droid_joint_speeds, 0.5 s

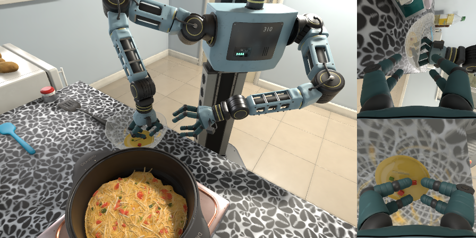R joints 30 114 -74 132 -103 46 100, 236 -429 24, -1 0 -100, -30 96 0, 13, tips 19 -15 109, 19 15 110, -19 15 109, -19 -14 109. L joints 66 -3 -104 89 -103 12 -13, 273 -300 104, -15 -90 -41, -7 -40 91, 57, tips 19 37 131, 19 -37 131, -19 -37 131, -19 37 131. Torso joints 658. Camera 881 -424 635, -76 15 -63, 15 99 4

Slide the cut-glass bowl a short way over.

[0.00, 0.01, 0.00, 0.01, 0.00, 0.00, 0.00, 0.88, 0.000, 0.000, 0.000, 0.000, 0.000, 0.000, 0.000, 0.000, 0.000, 0.000, 0.000, 0.000, 0.00, -0.01, 0.00, -0.01, 0.01, 0.00, -0.01, 0.55, 0.000, -0.011, 0.000, 0.000, 0.011, 0.000, 0.000, 0.011, 0.000, 0.000, -0.011, 0.000, 0.000]
